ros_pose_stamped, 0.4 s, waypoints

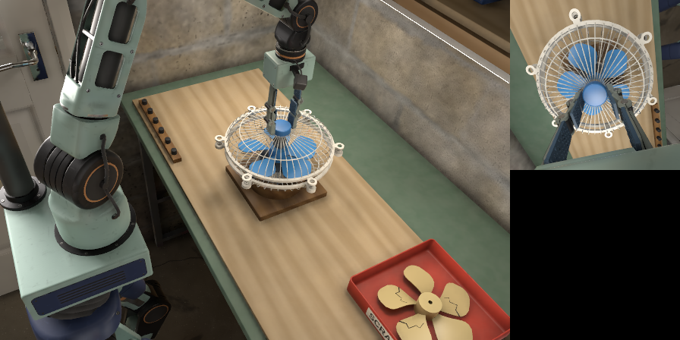R 497 101 222, 0 0 -100, -100 0 0, 45. Base. Camera 7 -619 913, 36 61 -70, 88 -47 5
pose: {position: {x: 0.4974, y: 0.1005, z: 0.2216}, orientation: {x: 0.709, y: -0.706, z: -0.002, w: 0.000}}
gripper: {position: 0.0453}
base: {forward: 0.0000, left: 0.0000, turn_left: 0.000}

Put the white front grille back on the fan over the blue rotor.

pose: {position: {x: 0.4974, y: 0.1005, z: 0.2136}, orientation: {x: 0.710, y: -0.704, z: -0.001, w: 0.001}}
gripper: {position: 0.0356}
base: {forward: -0.0002, left: -0.0002, turn_left: -0.001}
